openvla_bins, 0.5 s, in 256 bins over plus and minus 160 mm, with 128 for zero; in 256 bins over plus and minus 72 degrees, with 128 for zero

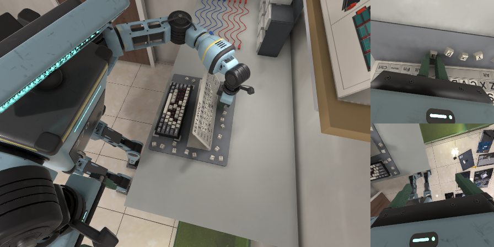R -181 192 394, 2 47 88, -24 86 -46, 110. L 174 -89 888, -10 43 90, -33 83 -44, 15. Base. Camera 770, -1 -47 -88

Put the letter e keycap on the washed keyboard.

128 128 128 128 128 128 255 122 101 79 128 127 127 21 128 128 128
